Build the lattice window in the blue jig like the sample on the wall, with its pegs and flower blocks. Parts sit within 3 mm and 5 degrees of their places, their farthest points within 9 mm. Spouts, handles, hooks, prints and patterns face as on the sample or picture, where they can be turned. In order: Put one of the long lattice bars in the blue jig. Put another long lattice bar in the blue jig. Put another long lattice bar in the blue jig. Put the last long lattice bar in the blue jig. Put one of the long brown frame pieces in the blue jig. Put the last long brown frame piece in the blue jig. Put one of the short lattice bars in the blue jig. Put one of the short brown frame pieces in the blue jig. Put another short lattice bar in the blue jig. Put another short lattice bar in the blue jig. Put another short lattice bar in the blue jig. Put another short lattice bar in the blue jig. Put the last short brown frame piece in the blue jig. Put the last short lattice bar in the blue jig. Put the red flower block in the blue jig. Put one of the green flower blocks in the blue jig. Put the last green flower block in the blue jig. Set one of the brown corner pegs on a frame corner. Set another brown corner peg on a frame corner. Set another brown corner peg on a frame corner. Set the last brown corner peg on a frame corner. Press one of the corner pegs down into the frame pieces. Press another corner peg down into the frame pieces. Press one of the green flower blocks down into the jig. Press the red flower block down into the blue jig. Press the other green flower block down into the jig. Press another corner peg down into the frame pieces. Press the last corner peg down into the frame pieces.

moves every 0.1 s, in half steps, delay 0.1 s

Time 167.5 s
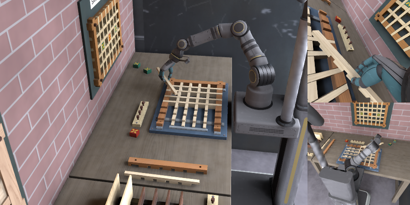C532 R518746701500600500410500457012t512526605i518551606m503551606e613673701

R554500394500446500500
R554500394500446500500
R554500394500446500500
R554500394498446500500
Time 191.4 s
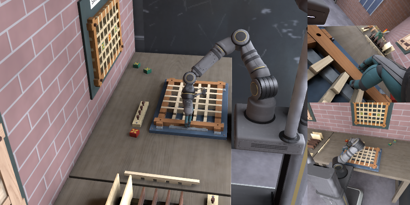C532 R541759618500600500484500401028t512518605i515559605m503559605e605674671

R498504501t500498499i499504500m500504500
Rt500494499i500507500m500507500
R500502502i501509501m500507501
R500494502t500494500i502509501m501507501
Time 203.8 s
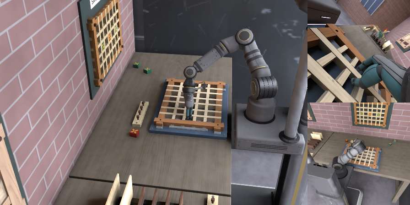C532 R543759633499600501484500401019t512523604i516555605m504556605e612675674

R500480500t500499500
R498464500500502500500i501500500
R492452498500506500500t500498500i501503500m499502500
R481456493500514500500t500492500i501508500m499508500
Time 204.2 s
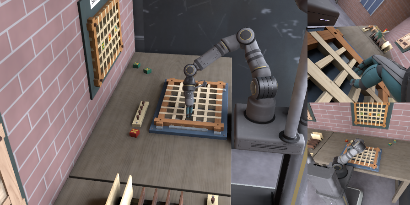C532 R543755633499600501483500401021t512522604i517556606m504556605e613673673

R468470490498524500500t500489500i500511500m500511500
R453486484498534500500i500509500
R441494479500544500500
R434498477500548500500m500502500
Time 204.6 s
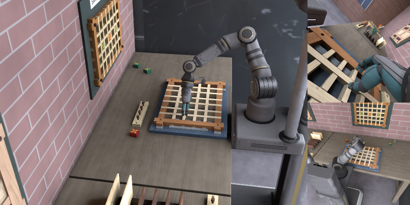C532 R537751631500600500468500405042t512512604i518567606m504567605e612670670

R432500477500552502500
R430500476500552502500
R430502474500552502500
R430500474500550500500
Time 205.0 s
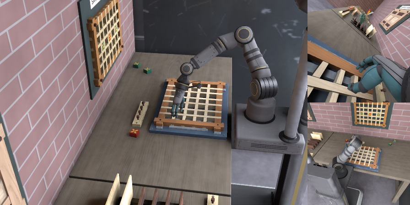C532 R526751627500600500443500418043t512511604i518567606m504567605e606667665

R430500474500550500500
R430500476500552500500
R430502476500552502500
R430500476500552502500
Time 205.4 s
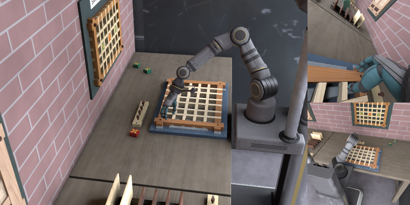C532 R515751623501600500422501437043t512511604i518567606m504567605e599664656

R430500476500552502500
R430498476501552502500
R430500476502552500500
R430498474502552500500
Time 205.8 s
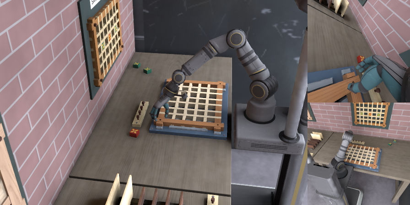C532 R504751619501600500408501461043t512511604i518567606m504567605e592662643

R430498474500552502500
R430496474500552502500
R430498476500552502500
R430500476501552502500
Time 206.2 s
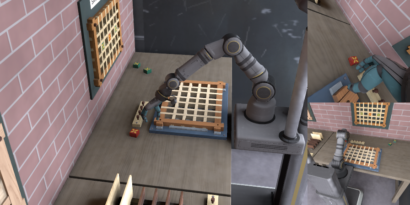C532 R493751615501600499401501489043t512511604i518567606m504567605e585663628

R430504474502552500500
R430514474502552500500
R430526474502550500500
R436532476501546502500
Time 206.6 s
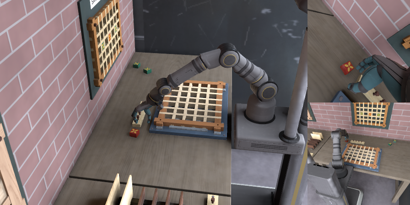C532 R484752611501600499401501514043t512511604i518567606m504567605e580668616

R445532480501540502500
R461524484501530502500
R476514490502520500500
hold
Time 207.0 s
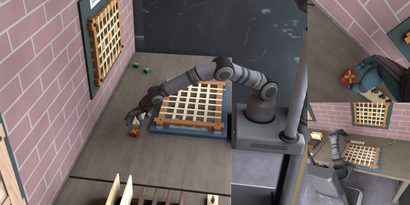C532 R475756608500600500406500534043t512511604i518567606m504567605e574679607

R496504499500504500500
hold
R500502502
hold
hold
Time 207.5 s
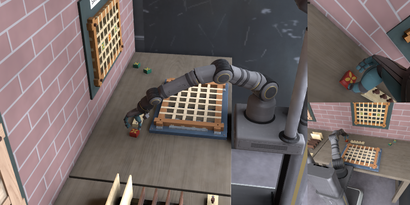C532 R474757607500600500407500537043t512511604i518567606m504567605e573682605

R502512500
R504522499500498500500
R504532499
R504534501t500504500i500497500m500498500
R502528500t500506500i500495500m500495500
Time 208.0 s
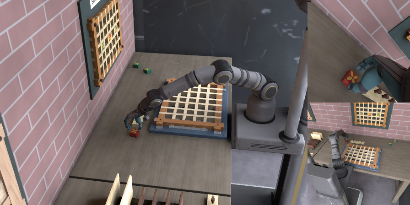C532 R475760607500600500407500536043t512511604i518567606m504567605e573683605

R500520500i500495500
R500512500t500505500i500494500m500495500
Rt500501500i500494500m500495500
Rt501503500i500497500m500499500
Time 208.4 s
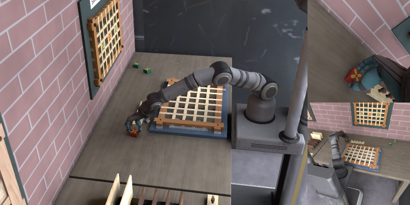C532 R475763607500600500407500536034t512516605i518562606m504563605e572684604

Rt501513497i500492498m500497499
Rt502523494i499488496m500495498
Rt502526493i499486496m500494498
R500500502t502525493i499484496m500492498
R500492502
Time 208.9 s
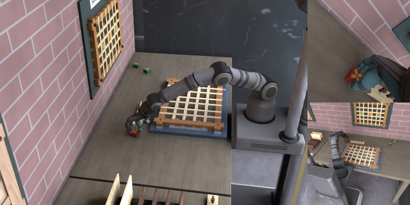C532 R475763607500600500407500536031t512518604i517561605m504562605e572684604

R501482502
R510456509500504500500
R521434516500510500500
R541422533500522500500
